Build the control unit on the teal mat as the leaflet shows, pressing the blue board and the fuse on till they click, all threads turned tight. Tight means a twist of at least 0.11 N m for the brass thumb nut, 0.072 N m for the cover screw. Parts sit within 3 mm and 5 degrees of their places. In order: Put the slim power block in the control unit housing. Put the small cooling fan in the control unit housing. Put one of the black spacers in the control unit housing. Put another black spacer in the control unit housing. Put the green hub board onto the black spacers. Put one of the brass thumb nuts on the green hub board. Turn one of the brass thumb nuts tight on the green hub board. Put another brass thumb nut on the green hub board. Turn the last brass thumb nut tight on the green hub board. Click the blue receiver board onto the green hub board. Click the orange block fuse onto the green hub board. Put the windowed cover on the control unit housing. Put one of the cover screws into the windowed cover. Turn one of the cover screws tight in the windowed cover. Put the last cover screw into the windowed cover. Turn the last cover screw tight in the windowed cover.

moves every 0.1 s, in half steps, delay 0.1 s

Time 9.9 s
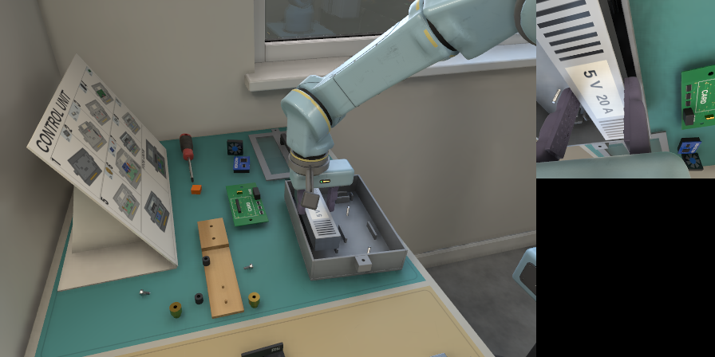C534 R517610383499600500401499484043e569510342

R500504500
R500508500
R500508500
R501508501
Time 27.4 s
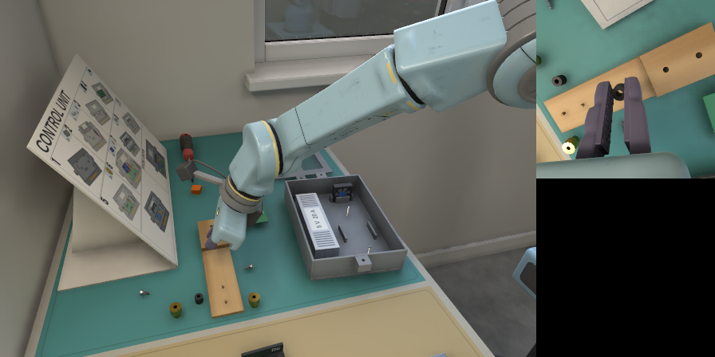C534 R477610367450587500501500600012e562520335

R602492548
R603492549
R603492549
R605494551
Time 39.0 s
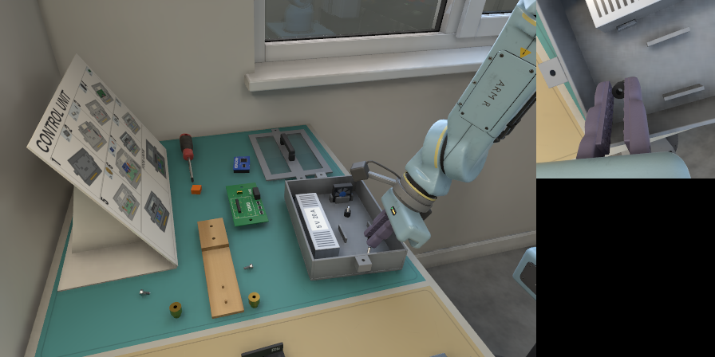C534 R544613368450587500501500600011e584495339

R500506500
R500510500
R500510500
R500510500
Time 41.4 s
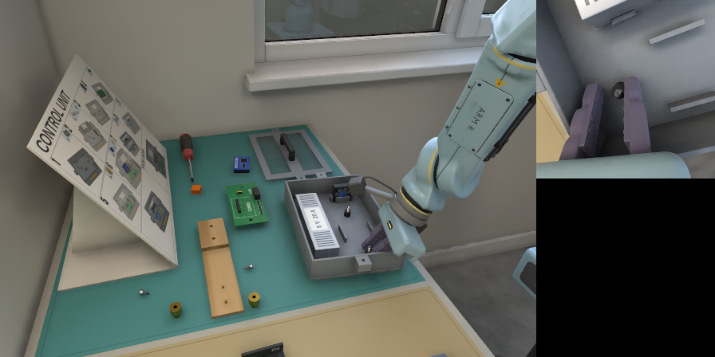C534 R544620368450587500501500600021e577501337

hold
R499500501
R499496504
R493482507
R484464509500498497500
R467452516498494496500
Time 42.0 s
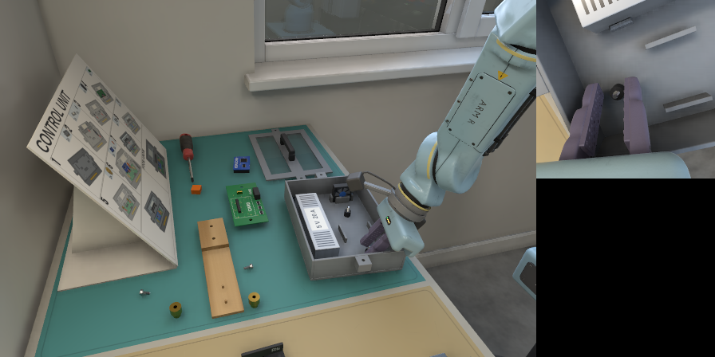C534 R543618370450587500501500600021e578500338

R452446524500492494500
R449448527500494494500
R455454524501494496500
R468470517
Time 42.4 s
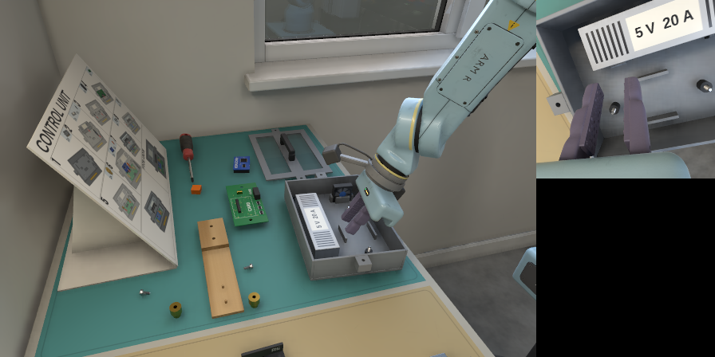C534 R533607374454589497496501600021e587492348

R481488510
R492498503
R499500501
hold
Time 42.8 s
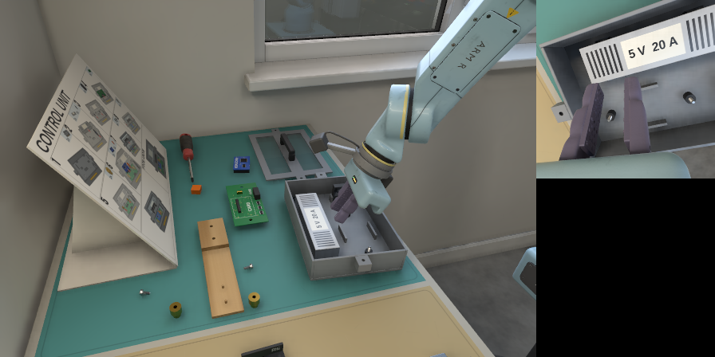C534 R530604376454589497495500600021e589490351

hold
B500499500
B500491500
B500476500
B500462500
B500457500
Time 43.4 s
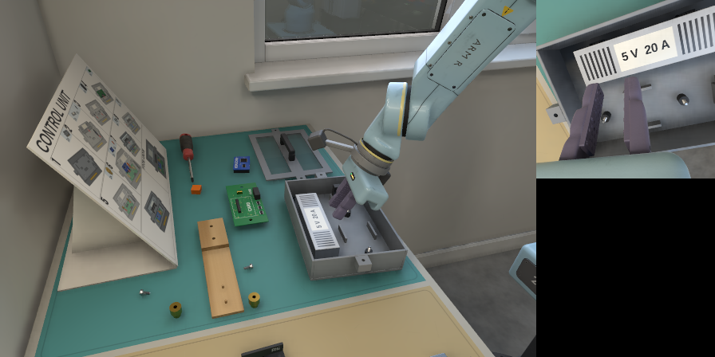C534 R529604380454589497494500600021e587490355

B500461500
B500474500
hold
R501500496501498499500
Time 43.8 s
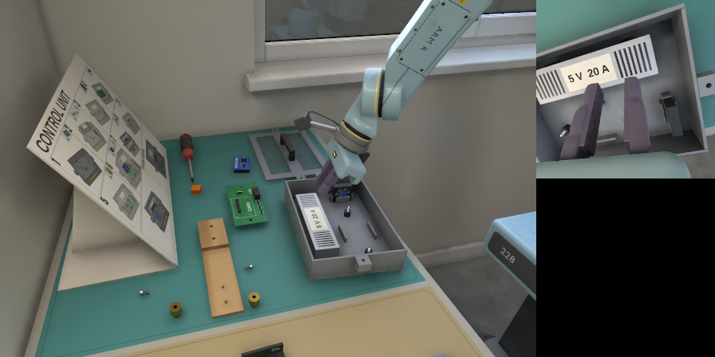C534 R525604397454589497495500600021e583490371

hold
R499500501
hold
hold
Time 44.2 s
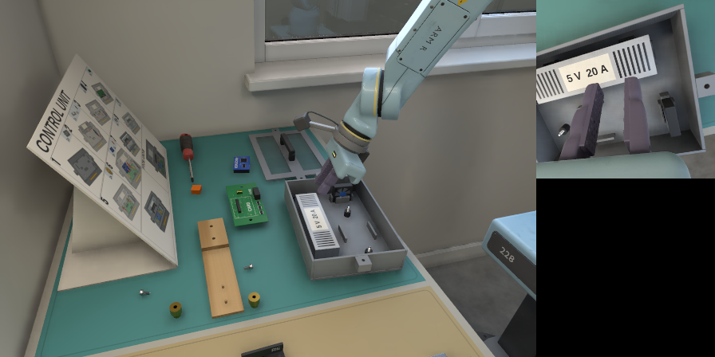C534 R525604396455589497494500600021e583491371

hold
R481504510500498497500
R459510522501494496500
R437516535501492493500
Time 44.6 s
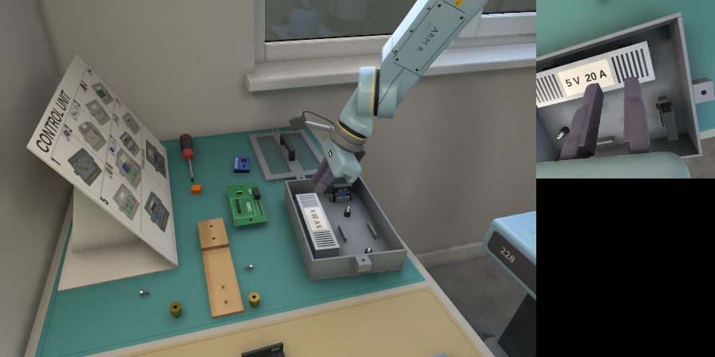C534 R522604397456590497492500600021e582491371

R422518540501490493500
R412520545500488492500
R411520546501486490509
R422518543502488491500
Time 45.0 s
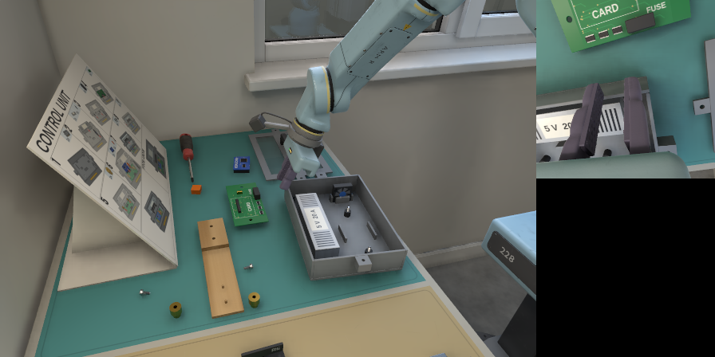C534 R505608407462592494484501599022e570502372

R434518535502490494517
R459520522
R478522513500498500500
R493514505500498500500
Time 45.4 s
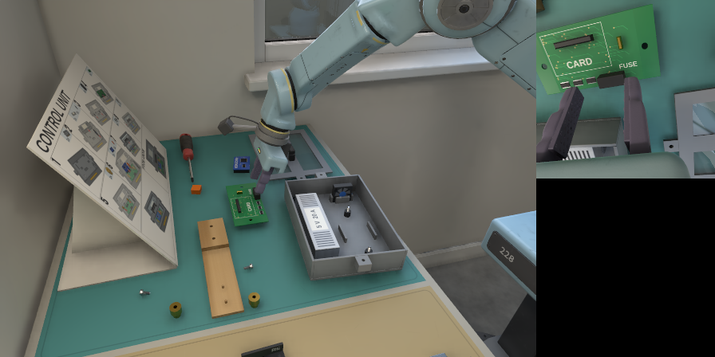C534 R493613413467594493479500598041e560515374

hold
hold
hold
hold
R500510497501502501500
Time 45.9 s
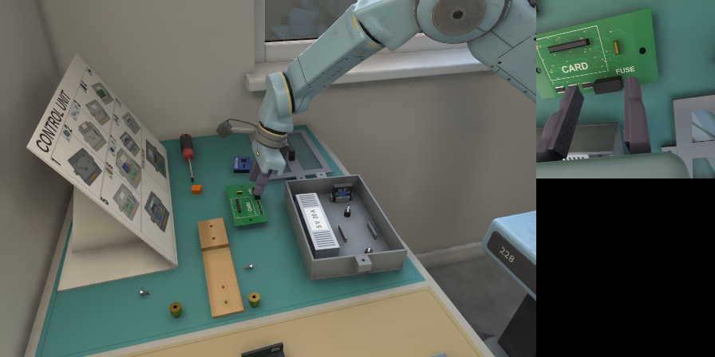C534 R492614413467594492478500598041e559517375

R502520494500502503500
R504524493
R503520497
hold
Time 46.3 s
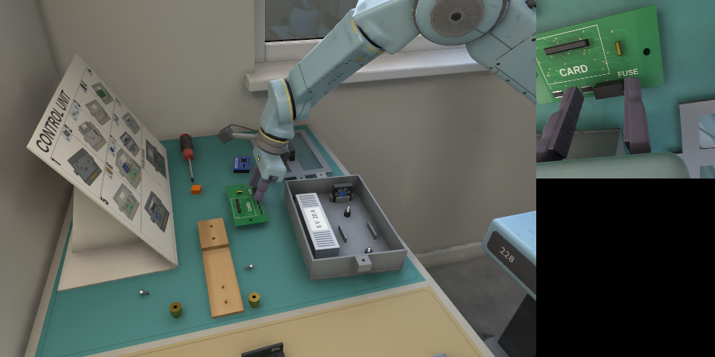C534 R493617413465594493479500598041e558518376

hold
R500500500
R500500500500500500483
hold
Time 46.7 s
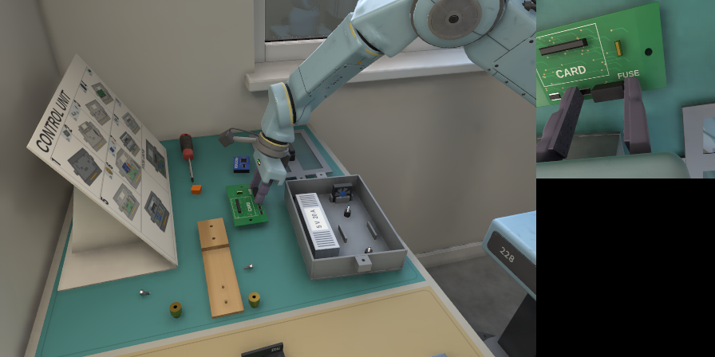C534 R493618412465594493479500598041e558519376

hold
hold
R500502500500500500494
hold
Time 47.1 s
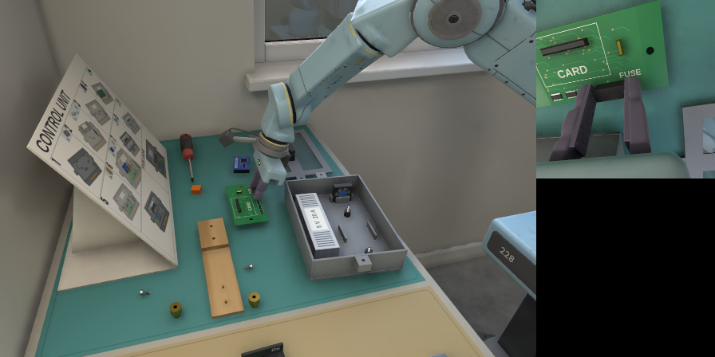C534 R493618412465594493479500598027e558519376

hold
hold
R500478500
R504454498
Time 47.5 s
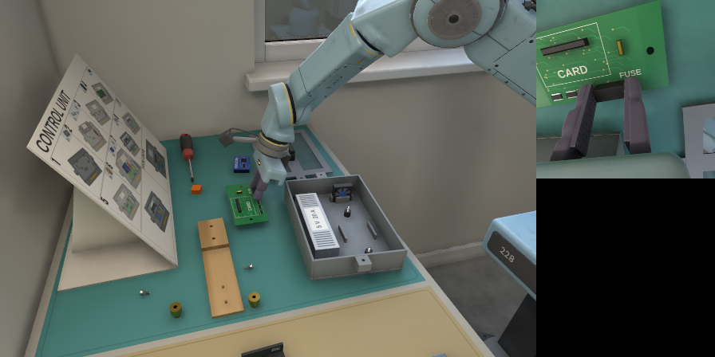C534 R493618412465594493479500598027e558519376

R518442492500502500500
R537446485
R564464474
R584484465500502500500
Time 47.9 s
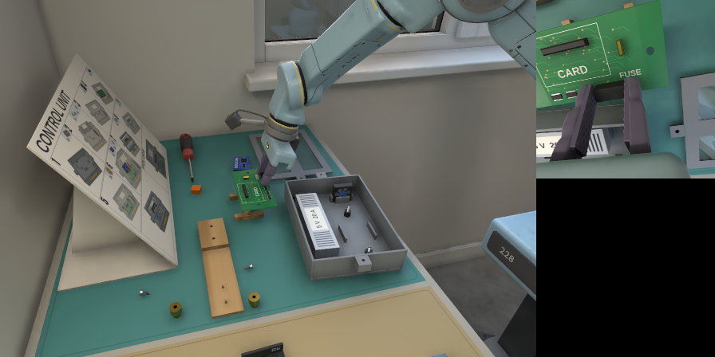C534 R497608410465594493480500598027e563510372

R597496460501504499500
R602496457
R605498457499502499500
R604498458499504499500
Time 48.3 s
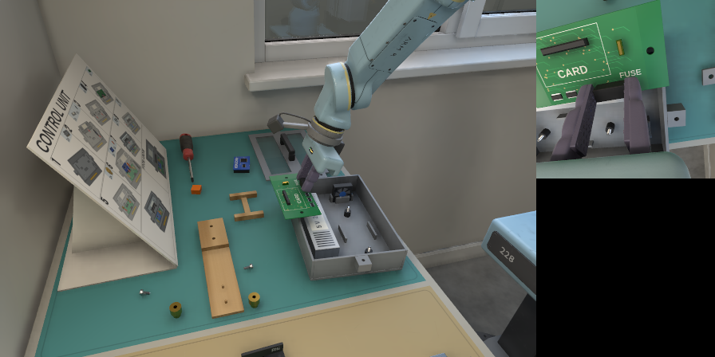C534 R520606401465594494481499598027e575497370

R601498459
R598500459500502497500
R579508468499502499500
R555520477500502500500
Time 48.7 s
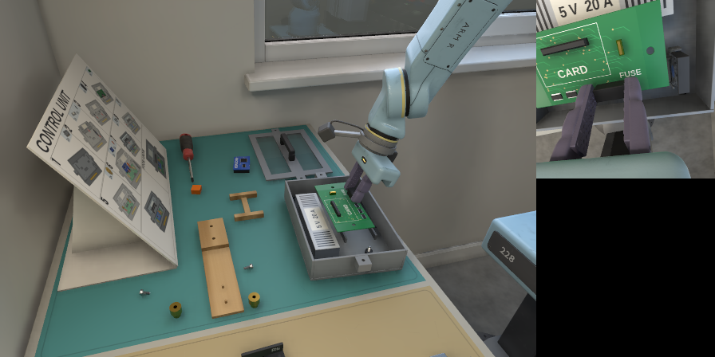C534 R541606392466594495483500599027e588487371

R532532488
R512536495
R503524500
R500508500
